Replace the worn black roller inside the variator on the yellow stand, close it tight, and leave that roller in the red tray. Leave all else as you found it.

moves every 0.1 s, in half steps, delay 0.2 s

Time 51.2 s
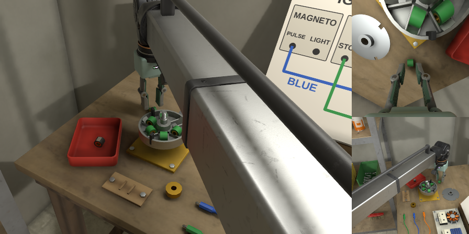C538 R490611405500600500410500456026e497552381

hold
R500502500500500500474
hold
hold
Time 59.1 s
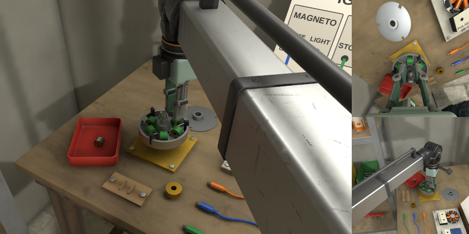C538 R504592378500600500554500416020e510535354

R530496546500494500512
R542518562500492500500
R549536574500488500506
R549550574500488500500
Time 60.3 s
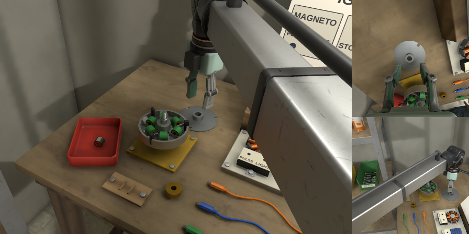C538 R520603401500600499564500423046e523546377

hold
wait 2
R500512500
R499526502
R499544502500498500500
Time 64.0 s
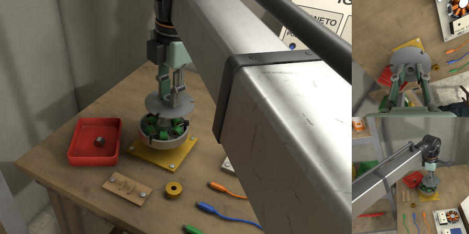C538 R500587376500600500564500423025e506531352

hold
hold
hold
R500500500
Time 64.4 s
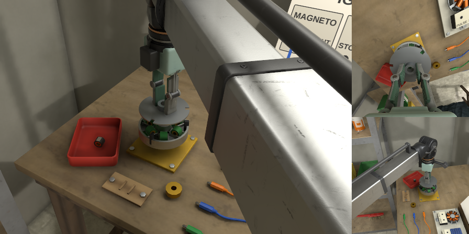C538 R499588374500600499564500423025e505532351

R500504500
R500508500
R500512500
R500512500
R500514500
R500514500
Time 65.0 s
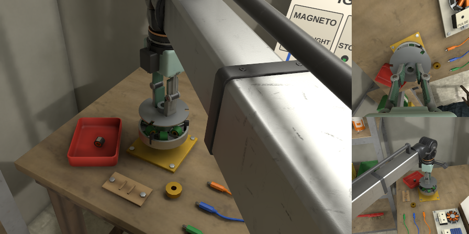C538 R499590374500600499564500423025e505534351

R500514500
R500512500
R500512500
R500512500
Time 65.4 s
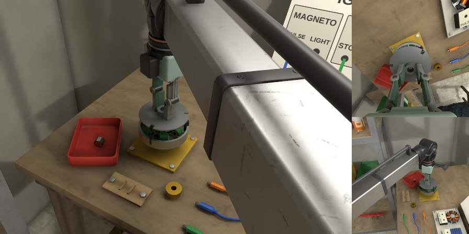C538 R498592374500600499564500423025e505536351

R500512500
R500512500
R500512500
R500512500
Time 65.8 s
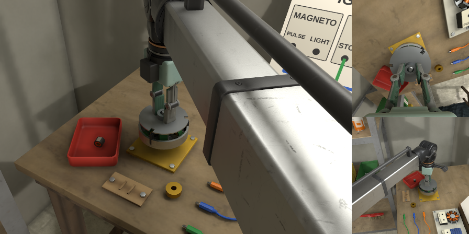C538 R498595375500600499564500423025e505538351

R500510500
R500508500
hold
hold
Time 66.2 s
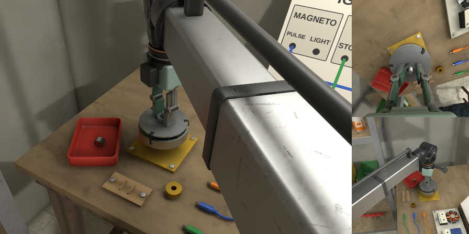C538 R498597375500600499564500423025e505540351

hold
R500502500500500500518
hold
hold
hold
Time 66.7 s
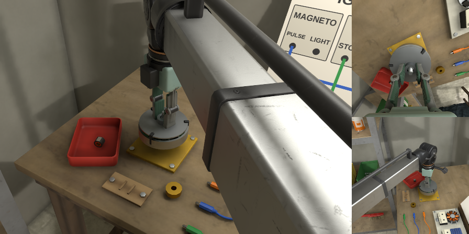C538 R498597375500600500564500423035e505540351

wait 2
R500488500
R500476500
R501458498
R502450497500498500500
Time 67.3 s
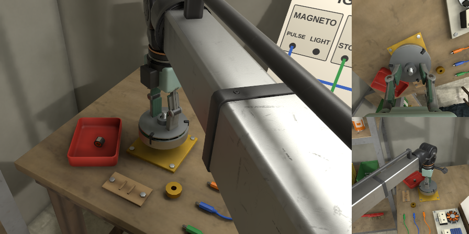C538 R498597375500600500564500423043e505539351

R504450486500490500500
R507458469500480500500
R510478445500466500500
R515496425500454500503
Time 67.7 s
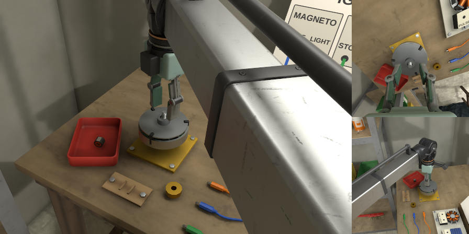C538 R499589373500600500567500425043e506532349

R519520406500440500500
R521540398500430500500
R519554402500428500500
R517560414500434500500
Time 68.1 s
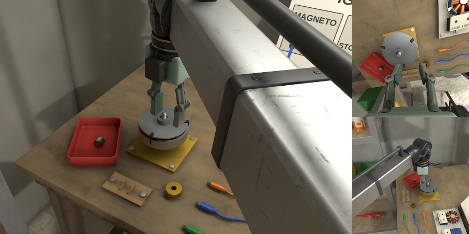C538 R502589360500600500585500447047e509534334

R514558434500446500500
R511552451500460500500
R506542466500474500500
R503530479500484500500
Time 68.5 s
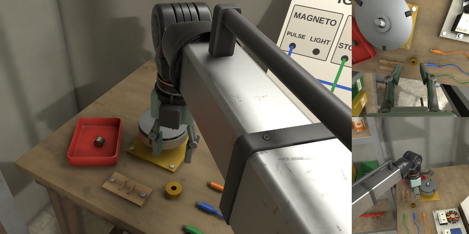C538 R504598346500600500598500482046e511542321

R502516489
R502508497500496500500
R501502498
hold
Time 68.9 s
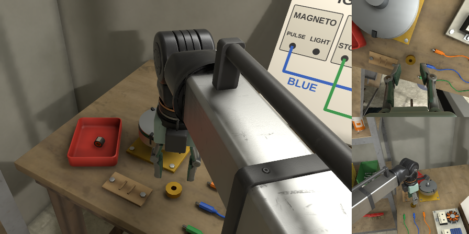C538 R505603342500600500600500492046e512546318

hold
R500508500
R500518500
R499530502
R499540502
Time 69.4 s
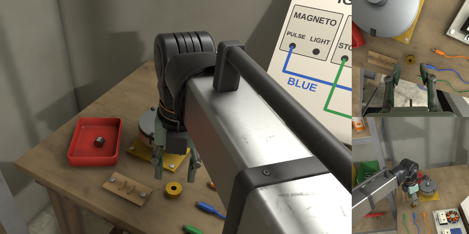C538 R505604342500600500600500493046e512547318

R499544502
R500544500
R500536500
R500526500
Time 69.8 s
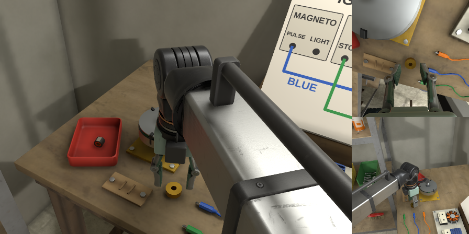C538 R505611343500600500600500492046e512553319

R500516500
R500508500
hold
R500502500500500500478
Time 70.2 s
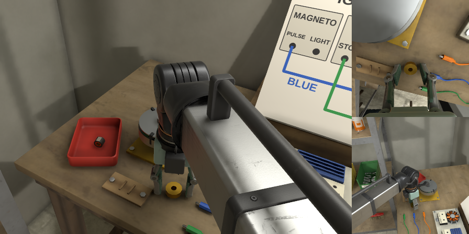C538 R505615343500600500600500492046e512556319

hold
hold
hold
hold
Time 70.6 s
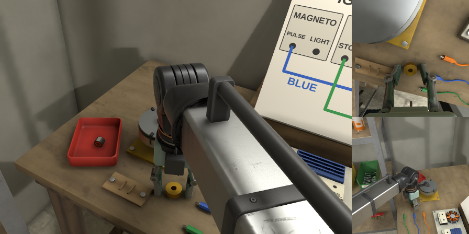C538 R505616343500600500600500492031e512556319

hold
hold
R500500500500500500490
hold
hold
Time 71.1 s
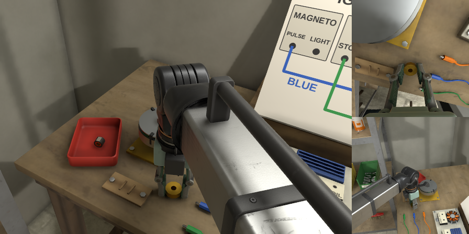C538 R505616343500600500600500492030e512556319

hold
hold
R500486500
R500470500
R500448500
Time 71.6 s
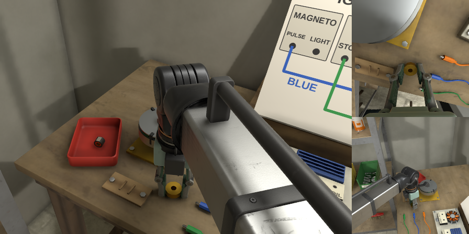C538 R505615343500600500600500492030e512556319

R501430503500498500500
R497412517500496500500
R493402535500494500500
R486406566500494500500
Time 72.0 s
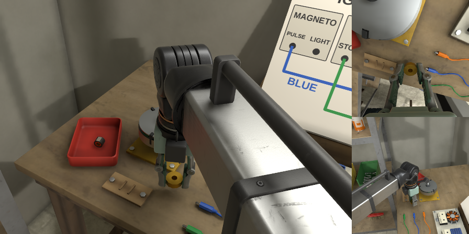C538 R505604343500600500600500493030e512546319

R481418594500492500500
R478440610498492499500
R476460614500492500500
R479482602500494500500
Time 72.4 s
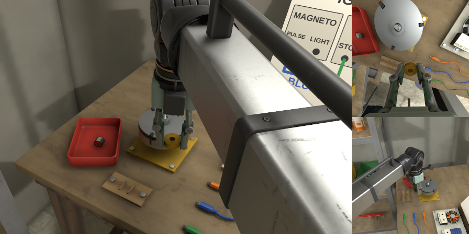C538 R502590357500600500600500498030e509534333

R482494585
R488504558500498500500
R494510534
R498510515
